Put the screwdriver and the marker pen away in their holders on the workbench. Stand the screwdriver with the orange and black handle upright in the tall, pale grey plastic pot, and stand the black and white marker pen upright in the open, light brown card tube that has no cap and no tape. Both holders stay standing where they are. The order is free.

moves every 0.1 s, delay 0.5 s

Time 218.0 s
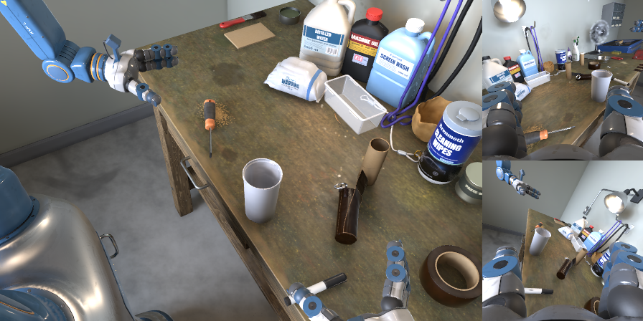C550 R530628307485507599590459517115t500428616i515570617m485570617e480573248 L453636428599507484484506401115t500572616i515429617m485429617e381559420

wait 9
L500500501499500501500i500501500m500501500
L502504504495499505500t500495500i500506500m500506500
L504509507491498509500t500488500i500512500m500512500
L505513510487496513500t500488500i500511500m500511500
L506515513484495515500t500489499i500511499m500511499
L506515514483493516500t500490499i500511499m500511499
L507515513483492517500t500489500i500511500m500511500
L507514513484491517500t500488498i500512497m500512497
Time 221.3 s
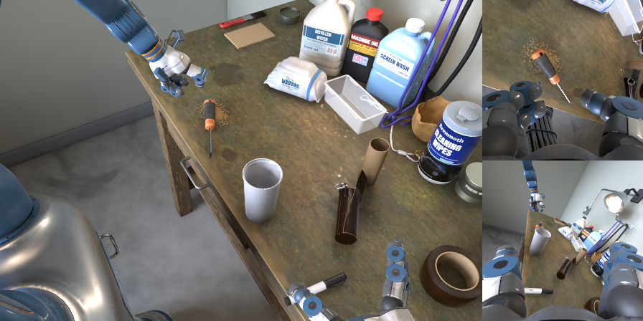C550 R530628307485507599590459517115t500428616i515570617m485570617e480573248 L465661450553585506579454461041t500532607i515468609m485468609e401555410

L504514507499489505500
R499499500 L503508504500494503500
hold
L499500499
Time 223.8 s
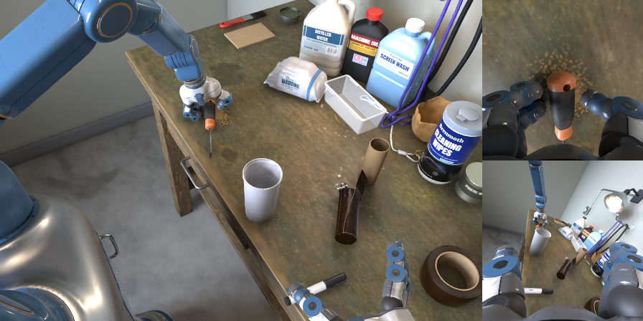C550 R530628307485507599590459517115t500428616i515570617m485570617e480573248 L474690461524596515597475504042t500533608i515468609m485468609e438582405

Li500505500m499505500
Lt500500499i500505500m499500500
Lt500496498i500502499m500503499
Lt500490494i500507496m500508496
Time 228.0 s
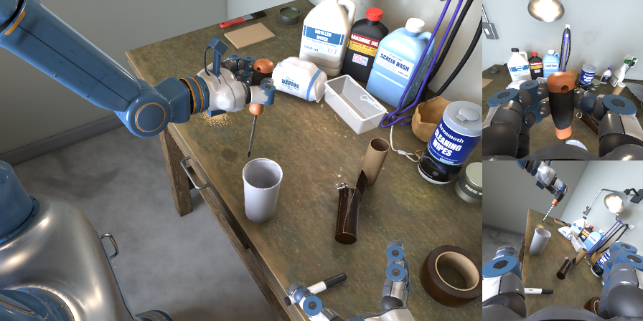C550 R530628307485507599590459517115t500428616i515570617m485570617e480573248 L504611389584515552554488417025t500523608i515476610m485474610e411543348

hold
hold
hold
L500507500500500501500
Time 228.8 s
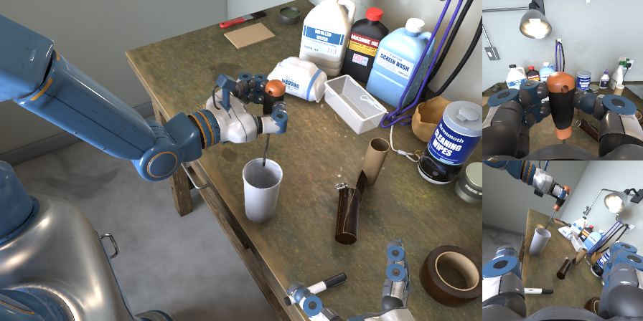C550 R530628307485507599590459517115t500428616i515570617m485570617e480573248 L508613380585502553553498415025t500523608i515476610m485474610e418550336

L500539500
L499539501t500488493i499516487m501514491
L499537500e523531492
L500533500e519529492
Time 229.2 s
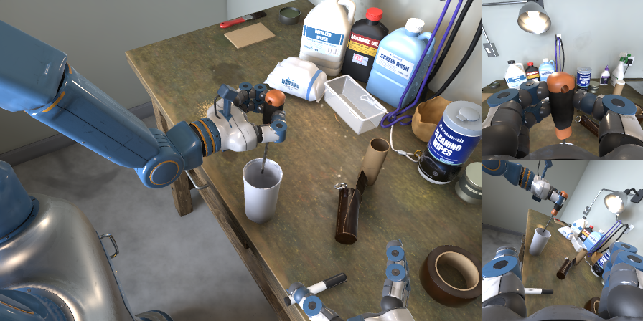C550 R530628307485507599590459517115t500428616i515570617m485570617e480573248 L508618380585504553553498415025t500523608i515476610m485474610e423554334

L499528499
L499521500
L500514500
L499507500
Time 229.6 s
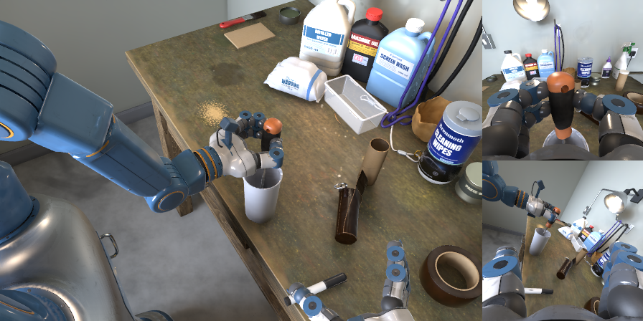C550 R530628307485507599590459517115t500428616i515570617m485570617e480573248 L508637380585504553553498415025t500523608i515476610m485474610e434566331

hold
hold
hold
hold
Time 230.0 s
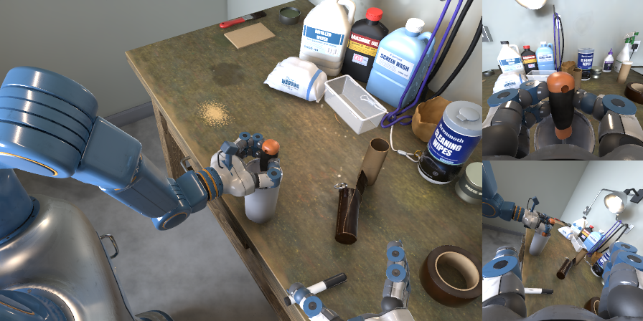C550 R530628307485507599590459517115t500428616i515570617m485570617e480573248 L508650380585504553553498415025t500523608i515476610m485474610e442577328

hold
Lt500494497i500509494m500507496
Lt500499500i500501500m500501500
L500500500t500501500i500499500m500499500
Lt500502500i500498500m500499500
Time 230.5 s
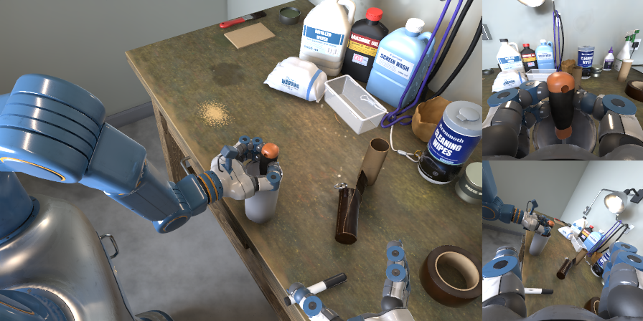C550 R530628307485507599590459517115t500428616i515570617m485570617e480573248 L508652380585504553553498415025t500523608i515476610m485474610e443578328

Lt500502499i500497499m500498499
Lt500503500i500497500m500497500
Lt500509500i500492500m500492500
Lt500511501i500490500m500491502
Lm500494501
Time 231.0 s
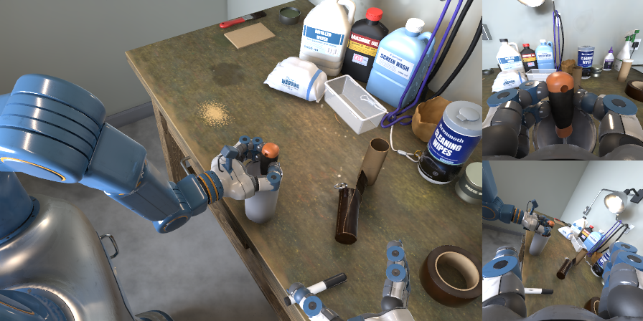C550 R530628307485507599590459517115t500428616i515570617m485570617e480573248 L508652380585504553553499415027t500524608i515476611m485473610e443578328

Lm500497500
Lt500503500
Li500499500
L496496497t500503501i500498501m500498501
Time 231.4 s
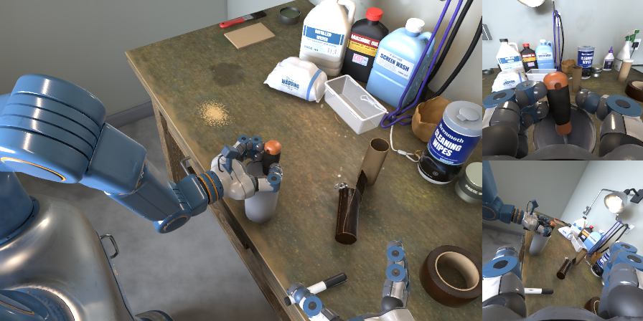C550 R530628307485507599590459517115t500428616i515570617m485570617e480573248 L508652380585504553553498415037t500529608i515471610m485469610e443578328

L488491492
L480485487t500505503i500495503m500495503
L474480483
L470475481t500505503i500495503m500495503e471473487
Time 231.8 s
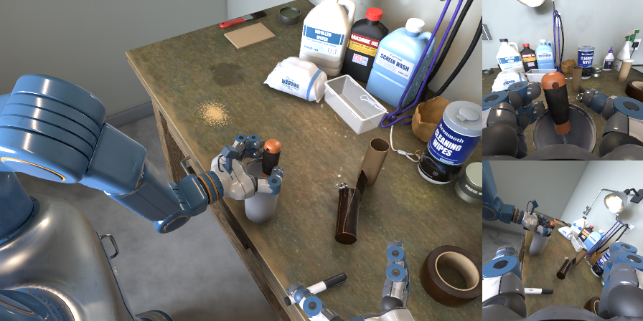C550 R530628307485507599590459517115t500428616i515570617m485570617e480573248 L508652380585504553553498415049t500536609i515464610m485465610e443578328

L467470479t500509505i500493504m500492504e464469487
L468468479t500511505i500491504m500490504e460467492
L471469481t500508503i500491503m500491503
L476472485
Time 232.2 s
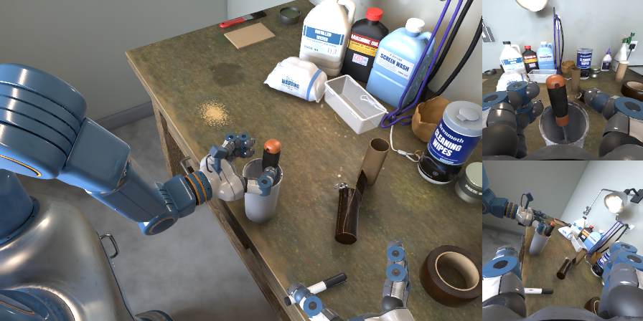C550 R530628307485507599590459517115t500428616i515570617m485570617e480574248 L502647376585504553553499415055t500540610i515462612m485462612e439574327

L482477489
L489485493t500501500i500499500m500499500e483485510
L496494497
hold
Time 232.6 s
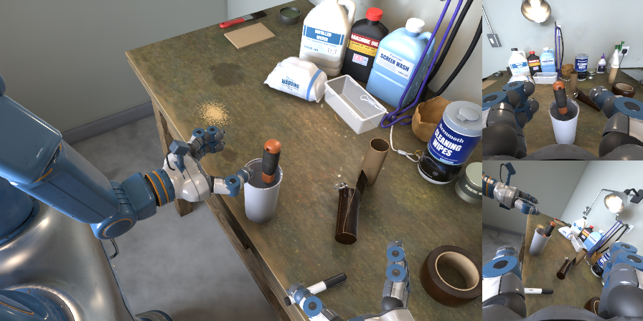C550 R530628307485507599590459517115t500428616i515570617m485570617e480573248 L487634367585504552553499415073t500549615i515454616m485453617e423560322

hold
hold
hold
hold
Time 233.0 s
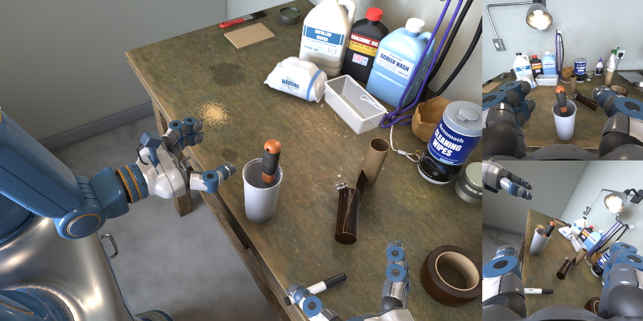C550 R530628307485507599589459517115t500428616i515570617m485570617e480573248 L480625362585504553553498415079t500552616i515450617m485450618e411550326

hold
hold
hold
hold
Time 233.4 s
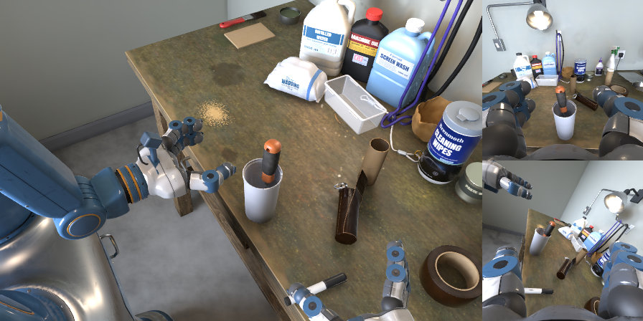C550 R530628307485507599590459517115t500428616i515570617m485570617e480573248 L480626363585504553553498415080t500552616i515450617m485450618e411550326

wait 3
R501506503494501504500t500504500i500495500m500495500
R503512507488502509500t500511500i500489500m500489500
R504516510485503513500t500511500i500489500m500489500
R504519512482504515500t500510499i500490499m500490499
R504519512480506515500t500510499i500490499m500490499
R505519512479508515500t500511500i500489500m500489500
R504519512479509515500t500511499i500488498m500488498 L499499500
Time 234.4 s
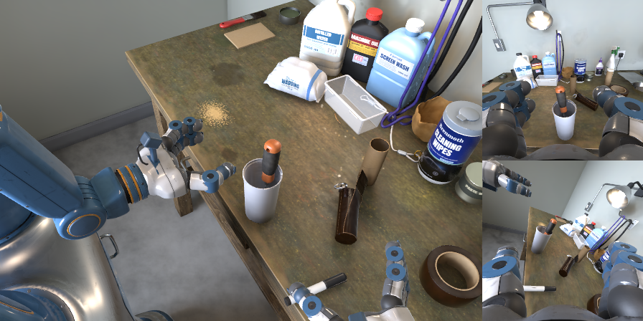C550 R531630308485512598592464518115t500430616i515568618m485568618e480573249 L481626362585504553553499415080t500552616i515450617m485450618e411550326

R504518512480510514500t500512496i500488496m500488496
R505516512480512514500t500512494i500488494m500488494
R504515512480513513500t500513492i500487493m500487493
R503515511480514512500t500512494i500488495m500488495
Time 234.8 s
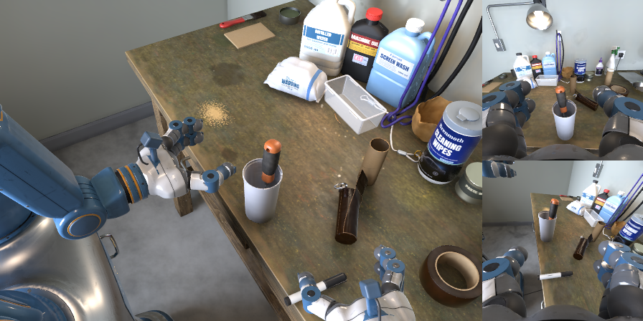C550 R533638313487536593598492517089t500443616i515554617m485554617e481570254 L481626363585504553553498415080t500552616i515450617m485450618e411550326

R504515511480515511500t500512497i500489497m500489497
R504514511481516510500t500504499i500497499m500497499
R503513511481517510500t500502500i500498500m500498500
R503513511481518509500t500502499i500498499m500498499
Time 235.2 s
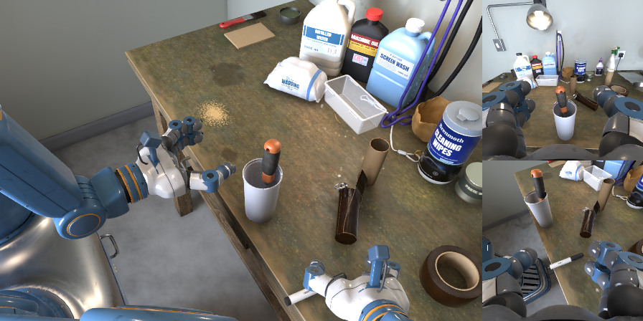C550 R535646319490559580598518499061t500457612i515541613m485541613e481566263 L480625363585504553553498415080t500552616i515450617m485450618e410550326

R504514511481518507500t500508496i500493497m500493497
R504516511482519505500t500502500i500498500m500498500
R504518511482520504500t500503499i500498499m500498499
R504520512483521503500t500506498i500495499m500495499
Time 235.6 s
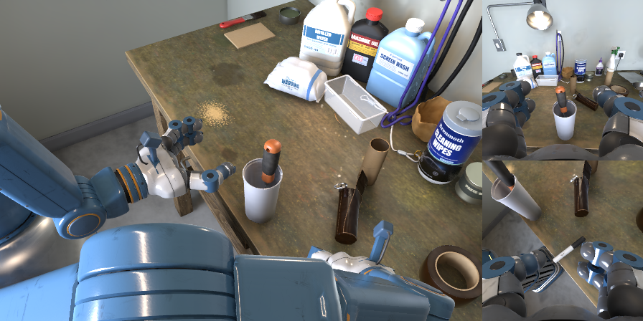C550 R537653324495579561590530469040t500468608i515531610m485531610e481563273 L480625363585504553553498415080t500552616i515450617m485450618e410550326

R504522512483521502500t500499501i500500501m500500501
R504523510484519500500
R503524509486517499500
R503521508490514499500
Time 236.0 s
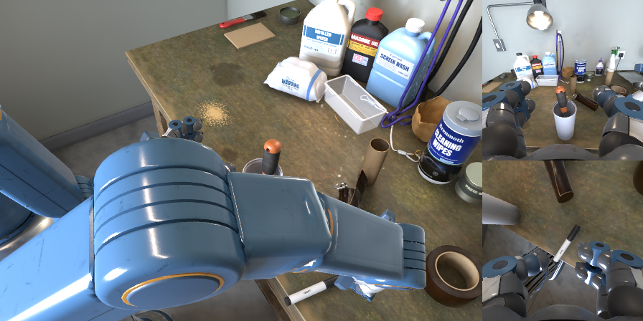C550 R539660328499593538573526437033t500472607i515527608m485527608e481562288 L480625363585504553553498415080t500552616i515450617m485450618e410550326

R502517506492510499500
R501509503496506499500
R500502501
hold
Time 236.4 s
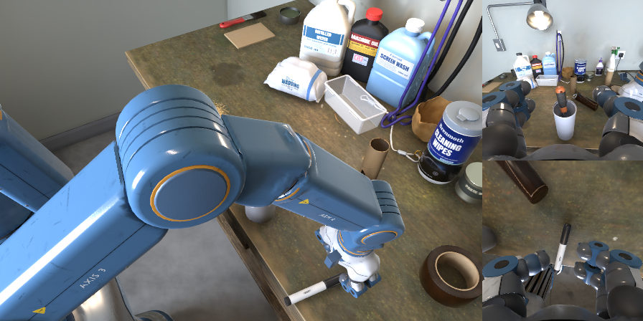C550 R541670333504599513550509414032t500472607i515527609m485527609e480566308 L480625363585504553553498415080t500552616i515450617m485450618e410550326

hold
R500510500
R501519500
R501523500
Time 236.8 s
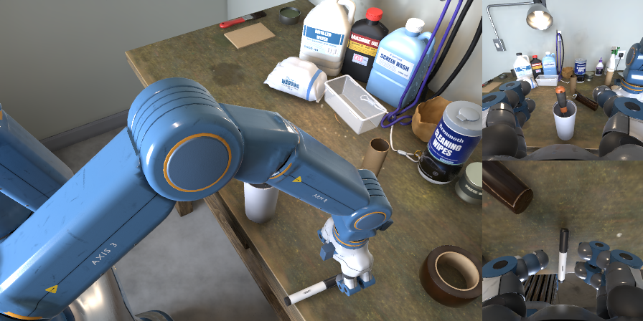C550 R542676336506600503538500408034t500471608i515527609m485527609e480573320 L481626363585504553553498415080t500552616i515450617m485450618e410550326

R501524499
R501521500
R501518501
R501514500
